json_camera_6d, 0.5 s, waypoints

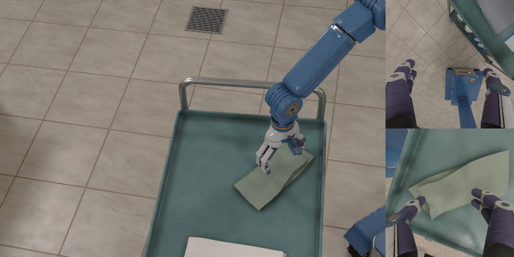R 238 82 1735, 8 64 77, -88 41 -25, 89, tips 0 -56 146, 12 49 147, -12 50 147. L 453 434 1469, 8 64 77, -52 -63 57, 126, tips 0 75 145, 12 -74 147, -12 -74 147. Camera 2261, -7 -64 -77
{"right": {"position": [0.238, 0.082, 1.735], "rotation": [0.475, 0.653, -0.590, -0.877, 0.410, -0.251], "gripper": 0.089, "thumb": [0.000, -0.056, 0.146], "index": [0.012, 0.049, 0.147], "middle": [-0.012, 0.050, 0.147]}, "left": {"position": [0.453, 0.434, 1.469], "rotation": [-0.848, 0.446, -0.286, -0.524, -0.629, 0.574], "gripper": 0.126, "thumb": [0.000, 0.075, 0.145], "index": [0.012, -0.074, 0.147], "middle": [-0.012, -0.074, 0.147]}}

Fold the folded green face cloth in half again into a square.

{"right": {"position": [0.249, 0.076, 1.739], "rotation": [0.536, 0.624, -0.568, -0.842, 0.444, -0.307], "gripper": 0.063, "thumb": [0.000, -0.041, 0.146], "index": [0.012, 0.038, 0.147], "middle": [-0.012, 0.038, 0.147]}, "left": {"position": [0.452, 0.434, 1.469], "rotation": [-0.848, 0.445, -0.287, -0.524, -0.629, 0.574], "gripper": 0.126, "thumb": [0.000, 0.075, 0.145], "index": [0.012, -0.074, 0.147], "middle": [-0.012, -0.074, 0.147]}}
